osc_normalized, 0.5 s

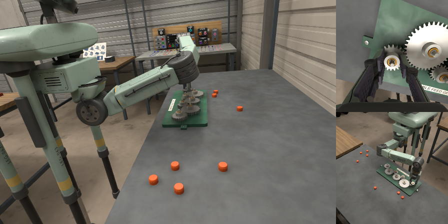R 541 426 53, 0 0 -100, 30 -96 0, 28. Base. Camera 639 -640 387, -19 89 -41, 98 16 -11

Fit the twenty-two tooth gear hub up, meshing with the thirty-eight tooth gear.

[-0.001, 0.001, -0.033, -0.003, 0.009, 0.002, 0.36, 0.000, 0.000, 0.000]
